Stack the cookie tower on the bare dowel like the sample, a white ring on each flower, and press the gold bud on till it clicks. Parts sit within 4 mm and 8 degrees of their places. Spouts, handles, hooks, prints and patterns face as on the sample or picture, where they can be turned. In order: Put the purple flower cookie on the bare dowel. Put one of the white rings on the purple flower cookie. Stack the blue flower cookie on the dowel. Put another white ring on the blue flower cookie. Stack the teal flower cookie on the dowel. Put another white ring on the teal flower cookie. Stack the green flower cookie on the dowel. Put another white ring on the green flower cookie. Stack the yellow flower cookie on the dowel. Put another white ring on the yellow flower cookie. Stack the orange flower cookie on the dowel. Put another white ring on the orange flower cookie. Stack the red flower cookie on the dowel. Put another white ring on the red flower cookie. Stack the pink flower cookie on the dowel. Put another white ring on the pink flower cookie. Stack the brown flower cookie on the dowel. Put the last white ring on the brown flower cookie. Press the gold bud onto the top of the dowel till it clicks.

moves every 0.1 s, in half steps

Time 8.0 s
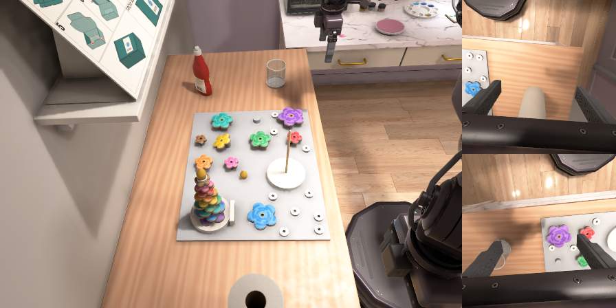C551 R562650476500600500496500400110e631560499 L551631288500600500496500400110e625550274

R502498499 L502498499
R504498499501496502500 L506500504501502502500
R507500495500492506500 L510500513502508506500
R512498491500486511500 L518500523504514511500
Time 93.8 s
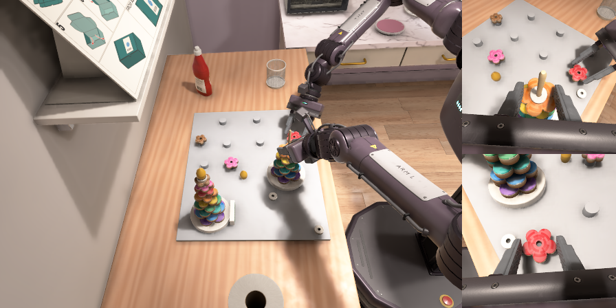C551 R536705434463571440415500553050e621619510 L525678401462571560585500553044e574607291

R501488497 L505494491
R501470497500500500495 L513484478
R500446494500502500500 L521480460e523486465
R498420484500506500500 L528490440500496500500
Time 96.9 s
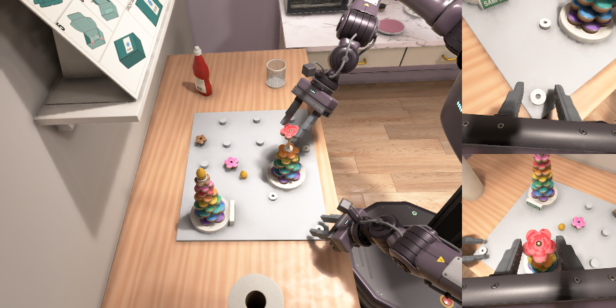C551 R526661399441571461445500583049e597599494 L542706352448571548567500574044e608622257

R503558501 L504522499
R503554501e491520499 L503510501
R503544501e493514498
R503530501
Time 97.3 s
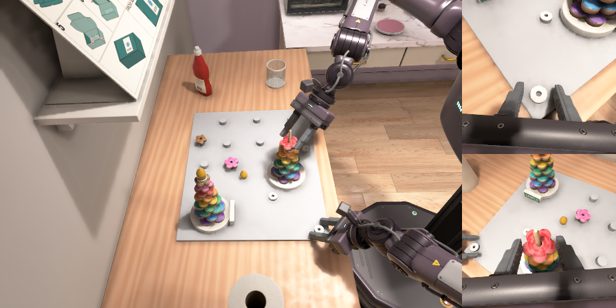C551 R526673399441571461445500583049e595603493 L542709352448571547567500574044e607624258

R503518501
R503508501
R503502501
hold
hold
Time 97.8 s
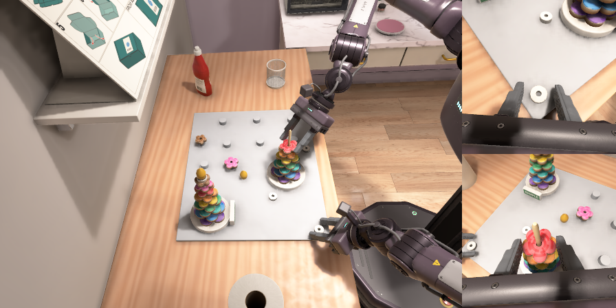C551 R526675399441571461445500583049e595605493 L542709352448571547567500574044e607624258

R501500502500500500517 L502500499500500500476
hold
R503500501
hold
hold
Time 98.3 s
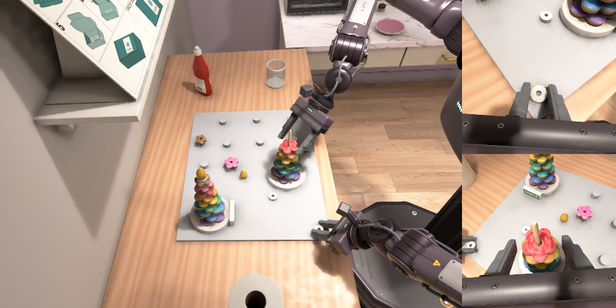C551 R526675399441571461445500583066e595605494 L542709352448571547567500574025e608624258

hold
R506492504 L501490502
R518482512 L501474502500498500495
R521472526500498500500 L499450509
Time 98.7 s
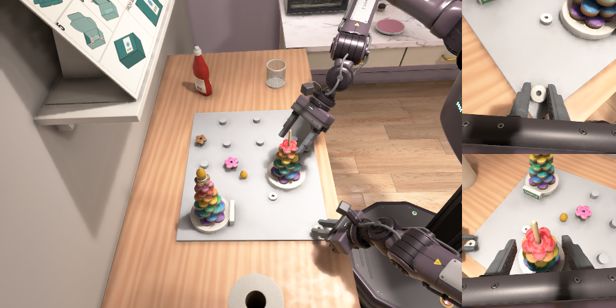C551 R527674401441571461445500583066e597604495 L542707352447571547567500574024e608623257

R517462543500494500500 L495426521
R496460555500488500500 L491418538
R468466560500480500500 L484422553e451470528
R443486551500474500500 L477426563e434462539
